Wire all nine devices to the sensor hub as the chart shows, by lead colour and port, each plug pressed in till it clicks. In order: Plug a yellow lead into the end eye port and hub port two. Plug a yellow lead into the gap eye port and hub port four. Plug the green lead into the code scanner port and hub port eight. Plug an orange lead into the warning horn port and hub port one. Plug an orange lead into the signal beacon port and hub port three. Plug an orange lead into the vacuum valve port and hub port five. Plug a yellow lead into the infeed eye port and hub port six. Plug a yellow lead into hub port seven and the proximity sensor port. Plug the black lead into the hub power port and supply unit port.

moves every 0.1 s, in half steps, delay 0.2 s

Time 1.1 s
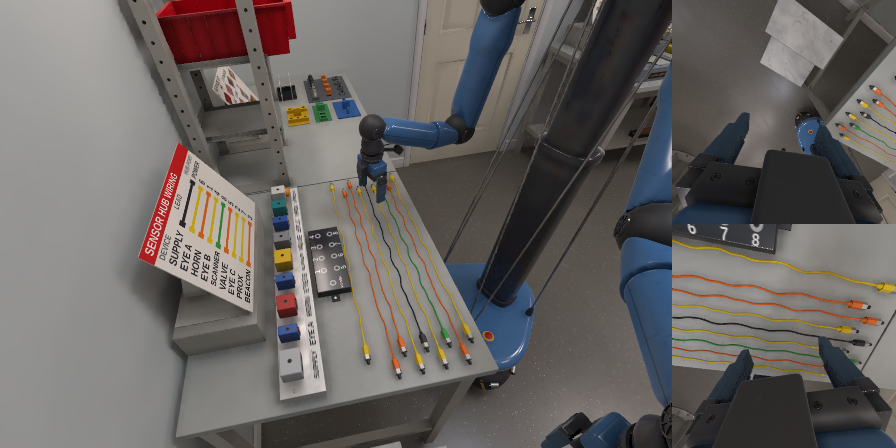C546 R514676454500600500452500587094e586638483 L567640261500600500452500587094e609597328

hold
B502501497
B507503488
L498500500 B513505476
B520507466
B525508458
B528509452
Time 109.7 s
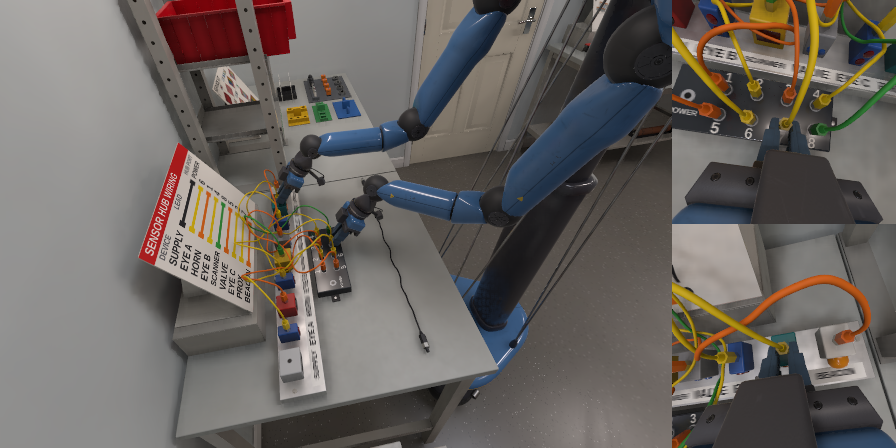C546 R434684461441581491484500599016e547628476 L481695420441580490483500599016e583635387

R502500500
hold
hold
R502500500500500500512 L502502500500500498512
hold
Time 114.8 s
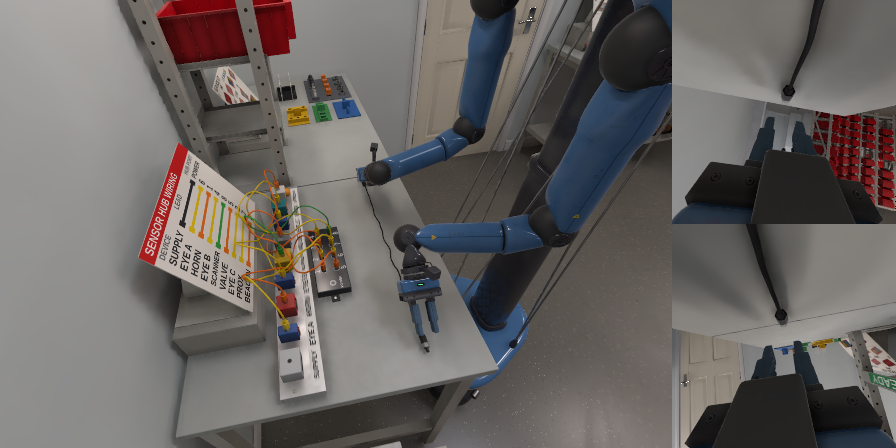C546 R512693504486557581402500482028e594639482 L539693338513557419599500516028e608639374

R500502500
L500500500
hold
R498506500500502500500 L498506500500498500500
R492518499500504500500 L494518501500496500500
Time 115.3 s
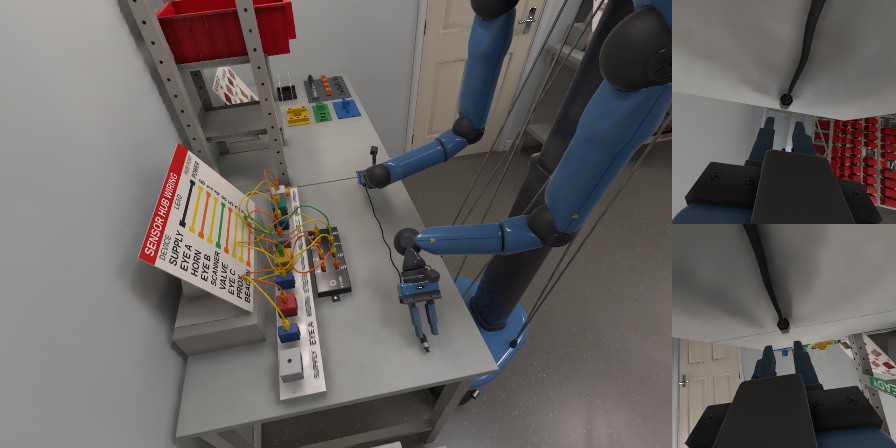C546 R512695504486557581402500482028e593639482 L539695338512557419599500515028e608639374

R490526499500504500500 L494528501
R494528501 L496530500
R498524500 L500524500
R502518500 L502516500
R502510500 L502510500
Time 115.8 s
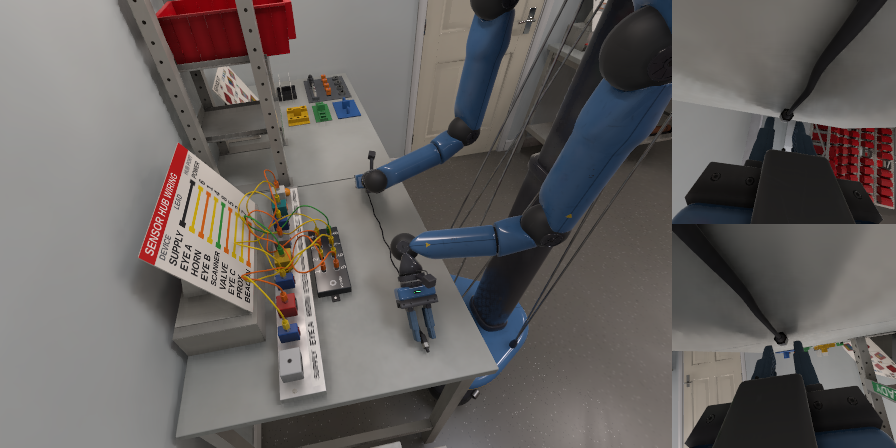C546 R510700504488557581401500485028e589639481 L538701338514557419599500517028e605639375

hold
hold
hold
R500502500500500500472 L500502500500500500472
hold
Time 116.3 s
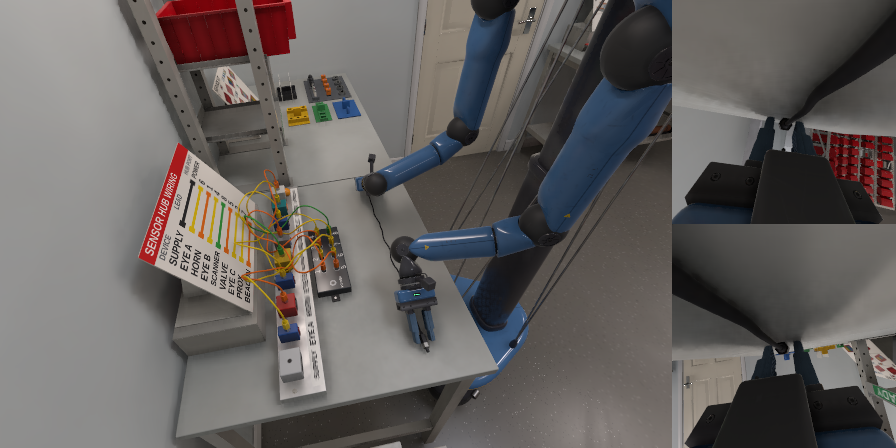C546 R511703504487557581401500485028e588639480 L538703338513557419599500516028e604639375

hold
hold
hold
hold
R498496498 L498498500
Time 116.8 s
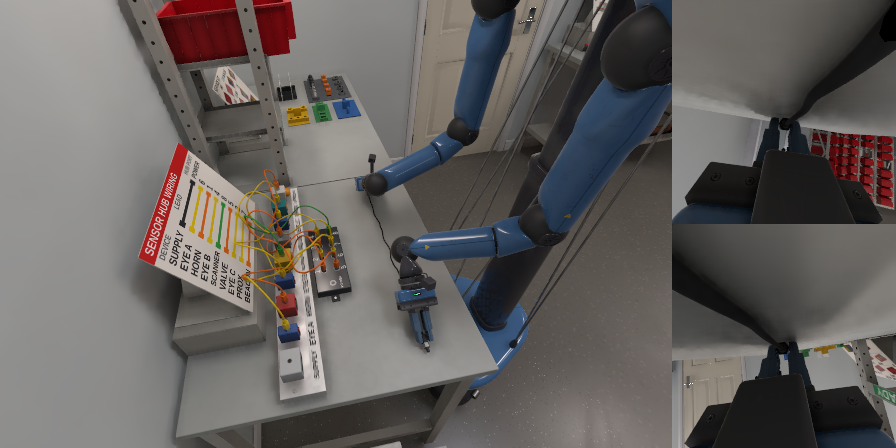C546 R511703504487557581401500485016e588639480 L539703338513557419599500516016e604639375

R498486498 L498486500
R498468496498500502500 L494468499502498502500
R497450492496504504500 L490452497503496506500
R491436489491508511500 L484436495503494514500
R483422488486510519500 L471422495506490524500
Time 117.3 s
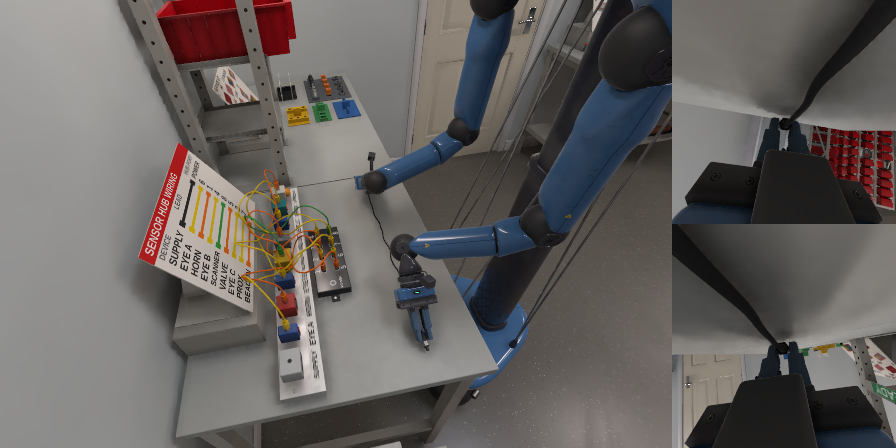C546 R510699504487558581401499485016e590639481 L538699338514558419599501517016e605639375

R476416484484512526500 L457416494509488529500
R472416480482514526500 L447416491509486529500
R466418479480514526500 L441418489511486531500
R462422479478512526500 L435422490511488531500
R462428479478512526500 L433428488511488531500
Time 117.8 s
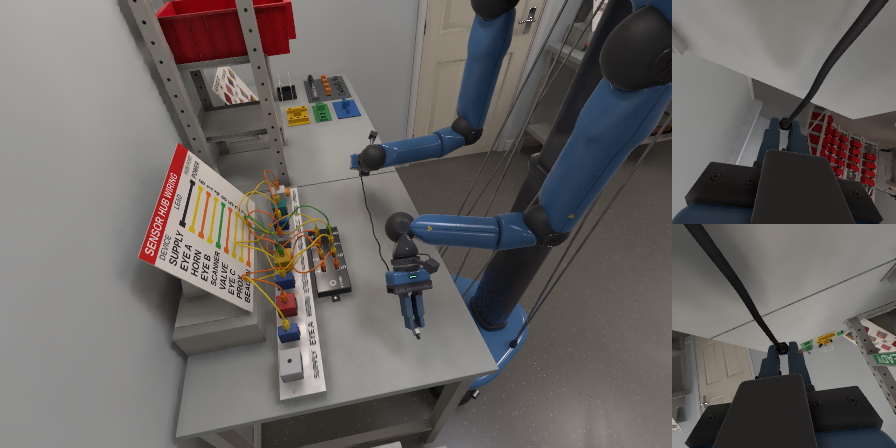C546 R505678499483566573402479496016e591639481 L528678337507566425594520527016e604639374

R464434479478512526500 L433432488513488533500
R464440477478512526500 L433440488513488531500
R464444475478512524500 L433446488513488531500
R463450473476512524500 L431452490515490531500
R465458473476510524500 L431456490515490531500
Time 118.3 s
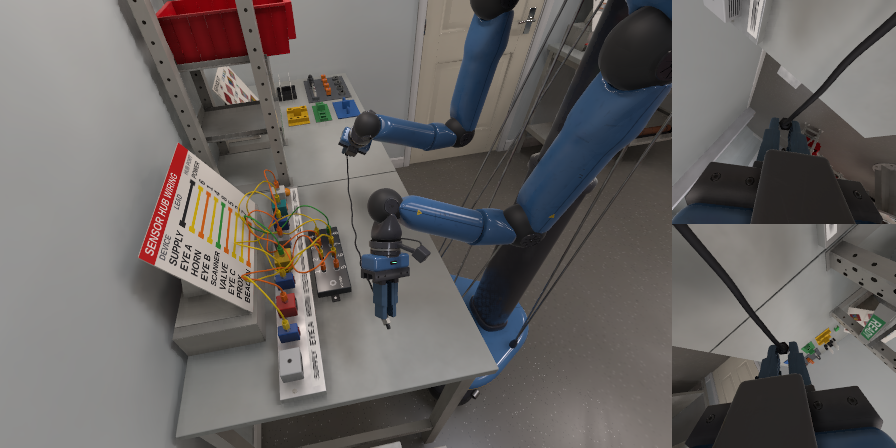C546 R495659493473575561411457514016e584639479 L510659333494575434580543542016e590638374

R469464471476510524500 L433462490515490531500
R471468468474510524500 L437468490517490531500
R473474464474510522500 L439474489519490530500
R474478458472510521500 L441478491519490530500
R477482448472510521500 L441482491521490530500
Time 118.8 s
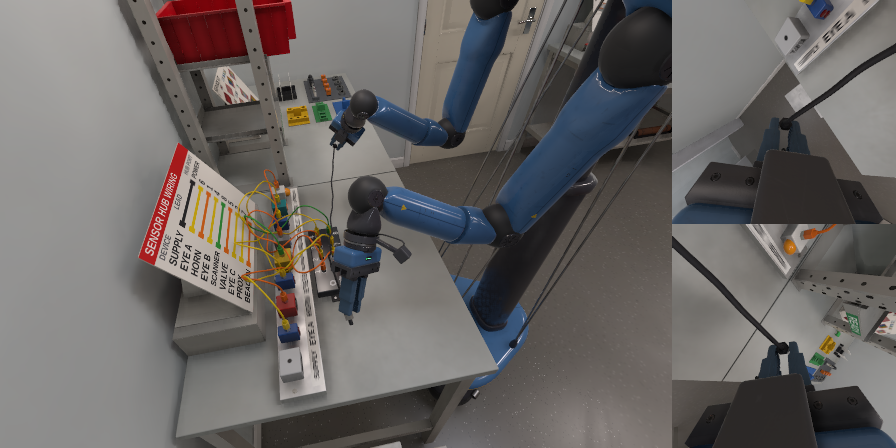C546 R486647485461580546425444535016e577638477 L491648330478580444560557557016e576634371

R481488442472510519500 L443488491521490528500
R484492429470510519500 L449490489522490526500
R488494417469510517500 L455494490524490526500
R496498406471510515500 L461498491524488524500
R501502398471510513500 L467502493524488520500
